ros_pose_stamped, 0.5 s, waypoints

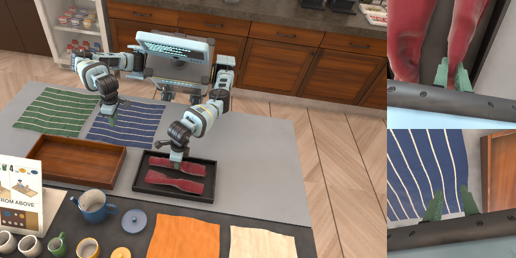R 573 -234 114, 0 0 -100, 100 1 0, 33. L 707 85 43, 0 1 -100, -100 6 0, 13. Base. Camera 1393 156 1010, -69 -2 -73, -12 99 9
right_pose: {position: {x: 0.5735, y: -0.2343, z: 0.1141}, orientation: {x: -0.702, y: -0.712, z: -0.002, w: 0.001}}
right_gripper: {position: 0.0327}
left_pose: {position: {x: 0.7071, y: 0.0846, z: 0.0428}, orientation: {x: -0.685, y: 0.729, z: 0.003, w: 0.001}}
left_gripper: {position: 0.0131}
base: {forward: 0.0000, left: 0.0000, turn_left: 0.000}

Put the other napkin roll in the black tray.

right_pose: {position: {x: 0.5735, y: -0.2343, z: 0.1139}, orientation: {x: -0.702, y: -0.712, z: -0.002, w: 0.001}}
left_pose: {position: {x: 0.7098, y: 0.0855, z: 0.0331}, orientation: {x: -0.685, y: 0.728, z: 0.003, w: 0.003}}
left_gripper: {position: 0.0082}
base: {forward: 0.0002, left: -0.0003, turn_left: 0.000}
